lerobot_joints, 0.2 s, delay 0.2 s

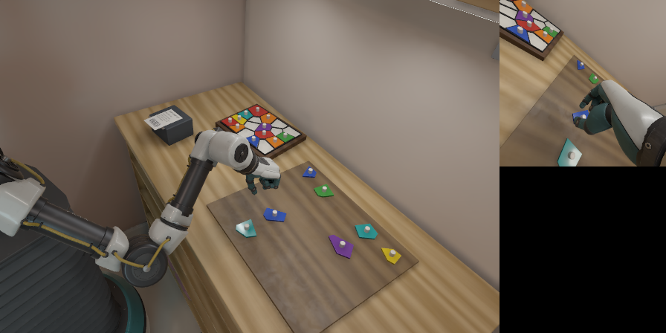R joints 36 40 103 29 -94 23, 550 -456 95, 0 0 -100, 95 -33 0, 10, tips 15 29 125, 15 64 125, 6 44 74, -10 40 66, -21 39 59. Torso joints 233. Base. Camera 12 -815 772, 59 44 -68, 63 -78 4
{"j1.pos": 36.0, "j2.pos": 40.5, "j3.pos": 102.8, "j4.pos": 28.6, "j5.pos": -93.8, "j6.pos": 22.8, "grip.pos": 11, "thumb_x.pos": 14.6, "thumb_y.pos": 28.9, "thumb_z.pos": 124.5, "index_x.pos": 15.3, "index_y.pos": 64.5, "index_z.pos": 125.4, "middle_x.pos": 5.8, "middle_y.pos": 43.7, "middle_z.pos": 74.3, "ring_x.pos": -9.9, "ring_y.pos": 40.4, "ring_z.pos": 65.7, "little_x.pos": -21.4, "little_y.pos": 39.2, "little_z.pos": 59.5, "t1.pos": 233.4, "forward.pos": 0.0, "left.pos": 0.0, "turn_left.pos": 0.0}

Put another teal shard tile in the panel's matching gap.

{"j1.pos": 17.2, "j2.pos": 53.2, "j3.pos": 116.3, "j4.pos": 26.0, "j5.pos": -96.3, "j6.pos": 58.1, "grip.pos": 11, "thumb_x.pos": 14.7, "thumb_y.pos": 28.7, "thumb_z.pos": 124.5, "index_x.pos": 14.4, "index_y.pos": 65.3, "index_z.pos": 125.5, "middle_x.pos": 5.7, "middle_y.pos": 43.6, "middle_z.pos": 74.3, "ring_x.pos": -9.9, "ring_y.pos": 40.6, "ring_z.pos": 65.0, "little_x.pos": -20.8, "little_y.pos": 39.0, "little_z.pos": 59.0, "t1.pos": 233.4, "forward.pos": 0.3, "left.pos": 0.0, "turn_left.pos": 0.0}
